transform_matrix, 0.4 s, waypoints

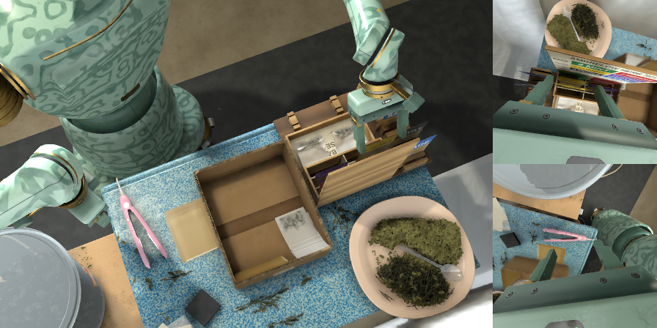R 394 -252 214, -6 0 -100, -100 -8 6, 72. L 699 241 193, 45 -21 -87, -41 -91 0, 78. Base. Camera 795 -219 1147, -25 23 -94, 72 69 -2
right matrix: 0.076 -0.996 -0.055 0.394 -0.997 -0.076 0.001 -0.252 -0.006 0.055 -0.998 0.214; gripper: 0.072
left matrix: 0.793 -0.412 0.449 0.699 -0.357 -0.911 -0.206 0.241 0.494 0.003 -0.870 0.193; gripper: 0.078
base: 0.000 0.000 0.000

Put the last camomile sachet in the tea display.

right matrix: 0.069 -0.996 -0.055 0.393 -0.998 -0.069 0.002 -0.251 -0.005 0.054 -0.999 0.214
left matrix: 0.783 -0.406 0.472 0.699 -0.347 -0.914 -0.211 0.241 0.517 0.001 -0.856 0.173; gripper: 0.076
